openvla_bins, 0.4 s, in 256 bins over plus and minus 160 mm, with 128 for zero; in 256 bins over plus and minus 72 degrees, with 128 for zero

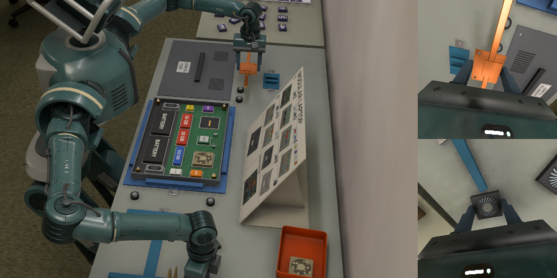R -20 359 1453, -2 77 63, 32 -60 74, 58. L 140 -255 2089, 0 77 63, -99 -7 8, 61. Base. Camera 1220, 2 -77 -64

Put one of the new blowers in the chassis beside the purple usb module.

128 104 115 128 128 128 128 128 128 128 128 128 128 118 128 128 128
